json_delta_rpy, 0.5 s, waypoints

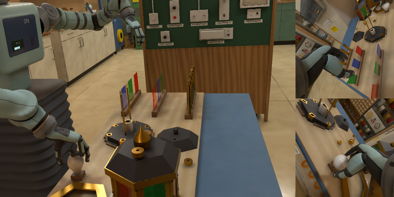R 398 -331 71, 0 1 -100, 94 33 0, 39, tips 13 4 105, 12 74 105, 5 36 62. L 444 256 288, 0 -1 -100, -78 62 -1, 42, tips 12 -12 105, 17 -67 106, 3 -66 105. Base. Camera 772 -941 491, -22 91 -35, 97 21 -8

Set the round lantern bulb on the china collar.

{"right": {"position": {"x": 0.2, "y": 2.5, "z": -0.8}, "rotation": {"roll": -0.5, "pitch": 0.1, "yaw": 0.5}, "grip": 0.40, "thumb": {"thumb_x": 0.0, "thumb_y": 4.0, "thumb_z": 0.0}, "index": {"index_x": 1.0, "index_y": -6.0, "index_z": 0.0}, "middle": {"middle_x": 0.0, "middle_y": -0.1, "middle_z": 0.0}}, "left": {"position": {"x": 0.6, "y": -0.6, "z": 0.4}, "rotation": {"roll": 0.1, "pitch": 0.1, "yaw": 0.1}, "thumb": {"thumb_x": 0.1, "thumb_y": -0.2, "thumb_z": 0.0}, "index": {"index_x": 0.0, "index_y": -0.1, "index_z": 0.0}, "middle": {"middle_x": 0.0, "middle_y": 0.7, "middle_z": -0.1}}}
